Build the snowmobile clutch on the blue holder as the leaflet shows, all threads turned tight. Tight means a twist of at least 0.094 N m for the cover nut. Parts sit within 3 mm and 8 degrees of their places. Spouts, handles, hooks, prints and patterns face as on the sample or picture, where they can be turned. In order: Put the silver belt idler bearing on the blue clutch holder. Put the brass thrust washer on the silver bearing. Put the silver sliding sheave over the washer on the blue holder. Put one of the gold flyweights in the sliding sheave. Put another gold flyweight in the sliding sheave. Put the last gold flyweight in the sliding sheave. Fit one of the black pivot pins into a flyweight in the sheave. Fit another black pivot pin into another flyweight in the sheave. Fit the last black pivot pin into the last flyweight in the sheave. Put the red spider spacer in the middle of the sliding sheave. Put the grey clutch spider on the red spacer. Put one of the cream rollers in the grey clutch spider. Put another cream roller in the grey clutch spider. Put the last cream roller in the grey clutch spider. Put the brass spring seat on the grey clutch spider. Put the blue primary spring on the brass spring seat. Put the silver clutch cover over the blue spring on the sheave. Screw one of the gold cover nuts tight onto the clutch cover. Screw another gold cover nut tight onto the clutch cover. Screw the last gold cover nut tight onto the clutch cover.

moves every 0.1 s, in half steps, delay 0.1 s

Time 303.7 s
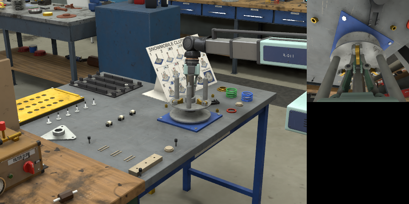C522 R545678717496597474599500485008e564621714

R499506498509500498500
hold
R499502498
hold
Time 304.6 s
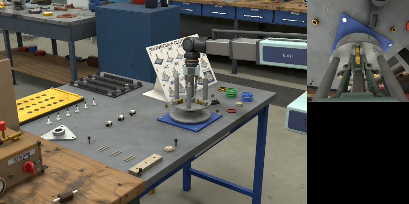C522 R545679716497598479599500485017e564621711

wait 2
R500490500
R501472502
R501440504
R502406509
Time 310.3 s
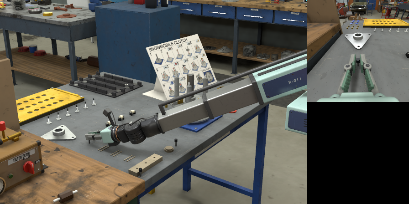C522 R437696643416528547549500587011e508671615

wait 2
R503482500
R506464505498500497500
R521452517491502492500
R537452532482502486500
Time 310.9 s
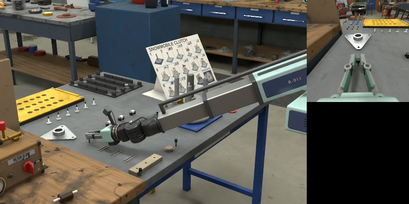C522 R437694643416528547549500587011e508669615

R555462548473504481500
R568474556466506476500
R576482562462508471500
R583488568460510468500
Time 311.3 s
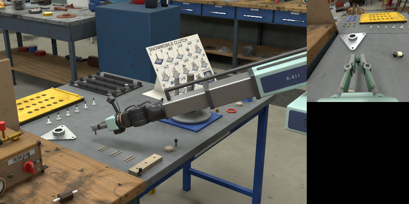C522 R444687649420541544551506586011e513657622

R588488571457510467500
R598488578453512463500
R610486587449516456500
R623484594445518452500
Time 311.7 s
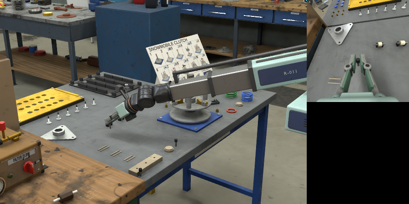C522 R457685661432563538558515580011e520644635

R629484598442522448500
R633482600443524446500
R632484602446526443500
R635484606448528439500
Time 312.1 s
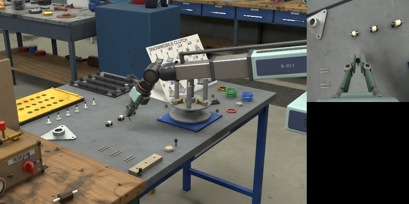C522 R477683676455587521571520568011e526630656

R635484606452530438500
R633484607455532436500
R628486603461530437500
R618490593466528440500
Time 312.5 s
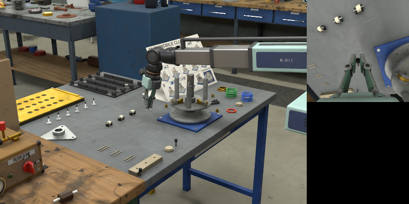C522 R498680692487599500585511551011e527622680

R601494581472524448500
R581496566479520456500
R561498549484514467500
R539500533490510477500
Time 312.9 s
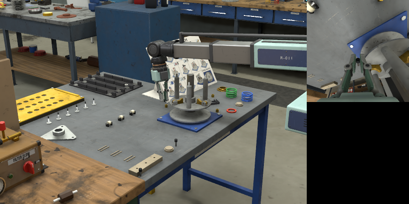C522 R515679705514598483592494539011e527621701

R521500517
hold
hold
hold
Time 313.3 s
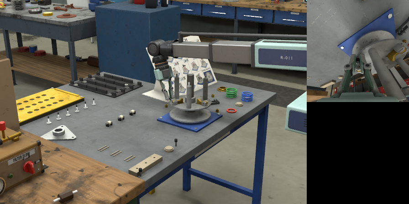C522 R519679709522595478592486536011e527623707

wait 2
R502502499
R502502496
R504502492
R504500489
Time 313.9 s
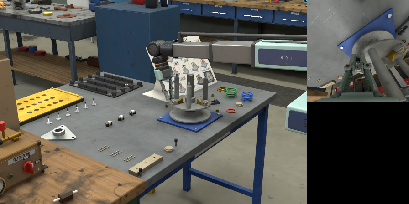C522 R520679709523595478592486535011e527623707

R504500489
R504500489
R505500486
R505500484
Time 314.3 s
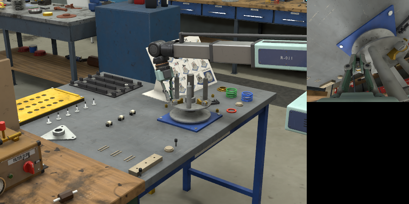C522 R520679708523595478592486535011e528623706

R507500482
R507500482
R507500482
R505500484
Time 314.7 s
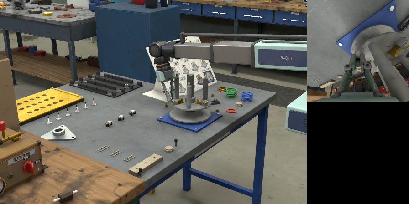C522 R521679705523595478592486535011e529623703

R505500486
R504500489
hold
R502500496
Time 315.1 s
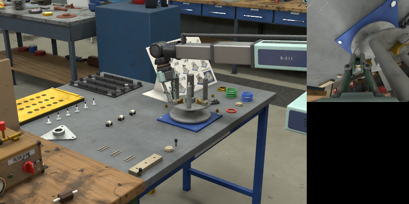C522 R522679703523595478592486535011e530623701

hold
hold
R500500497502500499515
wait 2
R500500500500500500500
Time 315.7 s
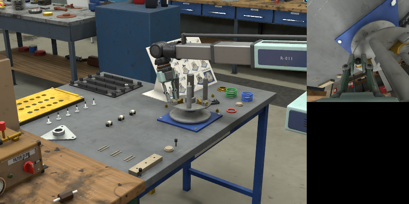C522 R522679702523595479592486535026e530623700

R501500502
hold
R500490500
R500472500
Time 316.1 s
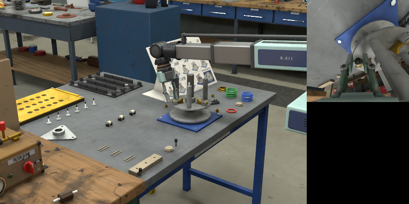C522 R522679702523595479592486535026e530623700

R501460494503500500500
R500456487510502500500
R501468472520504500500
R502484453530506500500
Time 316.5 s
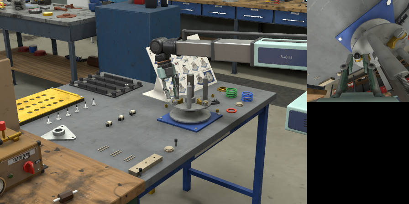C522 R522674702523596481593485535026e530618699

R502498430544508501500
R500506409558512500500
R500512389572514502500
R502516372582516505500
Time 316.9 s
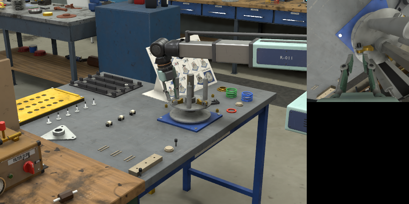C522 R523673691522597503594477525026e532616681

R502520362590518509500
R503524354594516513500
R502526352596516517500
R502528352596514519500
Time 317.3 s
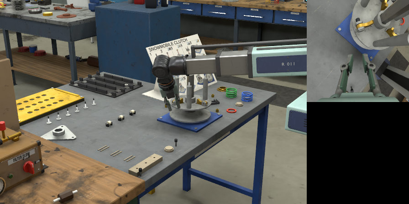C522 R523676669521586546596474504026e534623642

R501528355593512519500
R500528363589510520500
R500528376579506520500
R499524394567504519500
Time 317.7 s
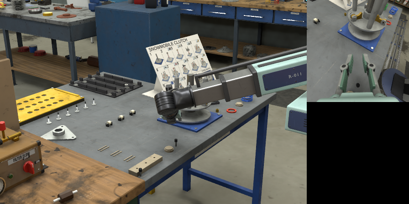C522 R523681647518555581598486488026e537640605

R501520416552502515500
R501516439539502511500
R501512459525500509500
R501506479514500505500
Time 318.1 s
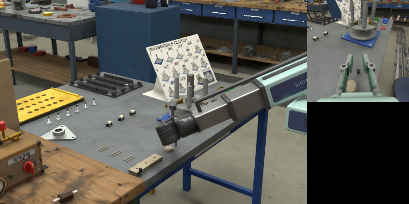C522 R523684634515531594599498484026e538656585

hold
hold
hold
R498520501
R498538501
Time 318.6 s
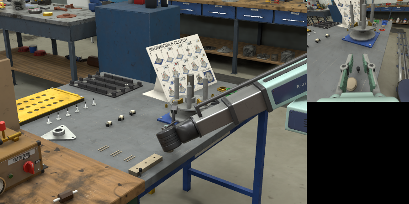C522 R523684632515527595599500484026e538660582

R498554501
R497556500
R500548500
R500538500
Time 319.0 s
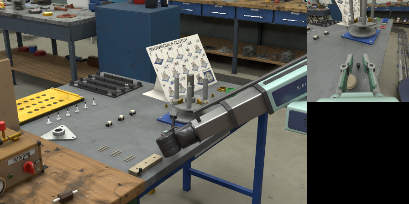C522 R523691632515527595599500484026e537665582

hold
hold
R500504500
hold
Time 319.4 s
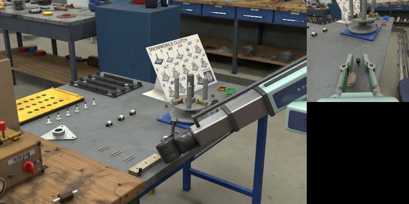C522 R523696632515527595599500484026e537670582

hold
R500500500499500498474
hold
hold
hold
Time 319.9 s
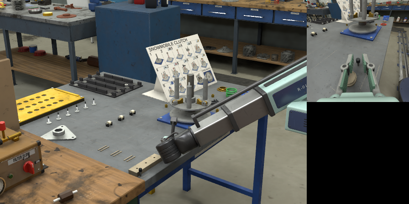C522 R523696632515528595599500484016e537670582

hold
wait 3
R500480500
R500456500
R504422505498502504500
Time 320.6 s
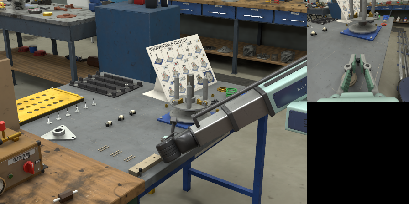C522 R523696632515528595599499484010e537669582

R507400512496502508500
R517394532490504520500
R528398556482506532500
R544402583471510548500
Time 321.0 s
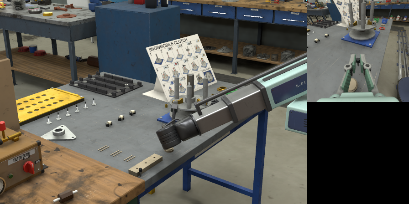C522 R524682634515530594599503483010e538656584

R552402604464516558500
R559402616457522566500
R563404623454526568500
R566410628451532571500
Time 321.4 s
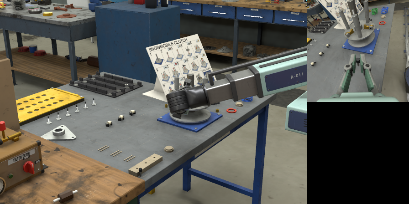C522 R531667648511550586593526473010e549633600

R570414633450536569500
R571424637446542567500
R572432639443546564500
R572444639441550561500
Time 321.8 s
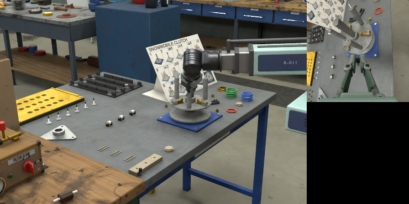C522 R542653668502575567572546447010e565610626

R571454637440552557500
R571468637436554552500
R569478639434556546500
R570492636432558540500
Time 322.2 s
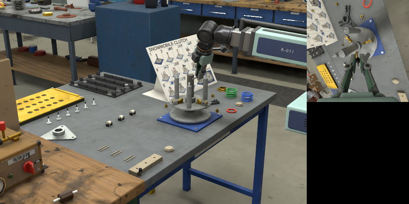C522 R553646690490591540538540417010e580596655

R568504634431558535500
R560522620436554529500
R548542604443546521500
R524576577455536514500
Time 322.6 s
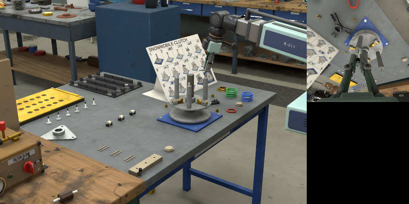C522 R563646711478597509504510401010e593593687

R499614551466526509500
R480638526478516504500
R471644508487510503500
R468624497
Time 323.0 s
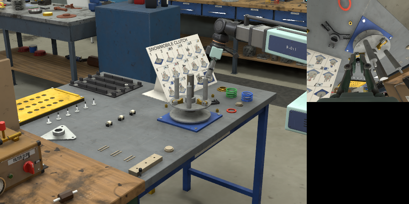C522 R565660721472596492487488402010e596606705

R474596492
R481562495
hold
R496514498
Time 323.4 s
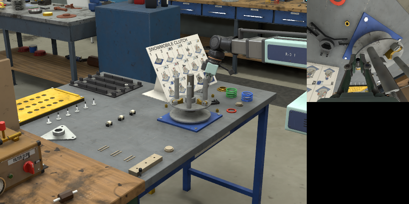C522 R561677721471595490485485402010e592621706

hold
hold
hold
R496500501
R494498502500502500500
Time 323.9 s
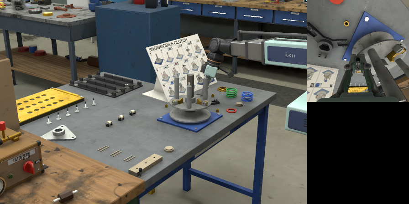C522 R560679721471595491485486402010e592622706

R490498503
R488498501
R487500503
R487500503
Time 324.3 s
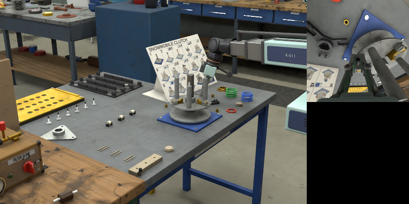C522 R559679721471595491484486402010e591622706

R485500504
R484500502
R481500502
R481500502
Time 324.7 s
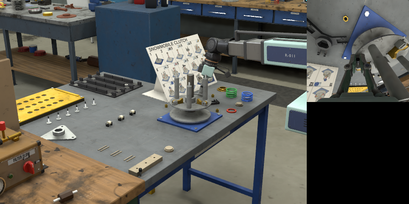C522 R557679721471595491484486402010e589622707

R482500503
R484500502
R487500503
R488500501
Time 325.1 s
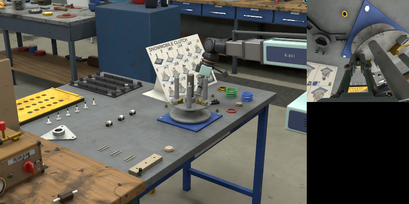C522 R554679722471595491484486402011e586622708

hold
R496500501
hold
hold
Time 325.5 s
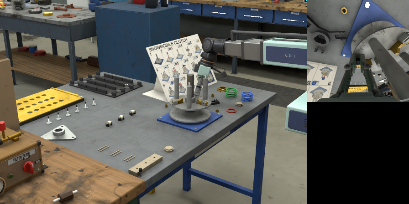C522 R553679722471595491484486402011e585622708

R498500501500500500515
hold
hold
hold
hold
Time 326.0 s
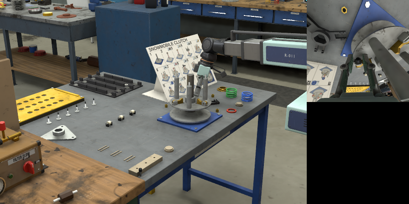C522 R553679722471595491484486402026e585622708

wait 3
R502490499
R506472501
R508440501
R514406502
R515384491
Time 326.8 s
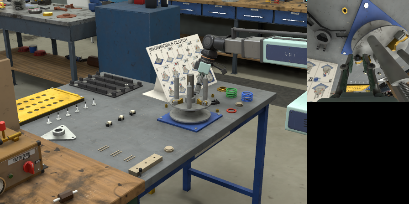C522 R553674722471595491484486402026e585619708

R514376472
R506392439501500502500
R497420404502500503500
R485450373505500504500
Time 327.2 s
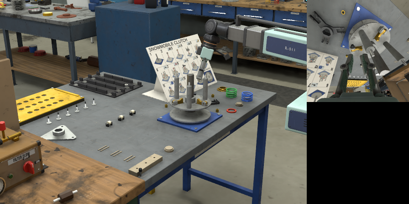C522 R555656717471595491484486402026e587604705

R477472349505500504500
R470488336505500504500
R463496331504500505500
R459502332504500505500
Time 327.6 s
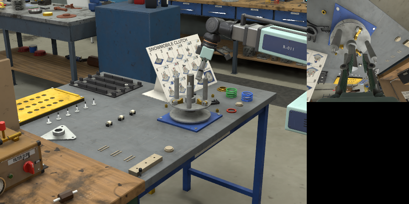C522 R552651695469595494484489402026e587599684

R453506334504500505500
R448512335504500505500
R444518336504500505500
R439524340504500505500
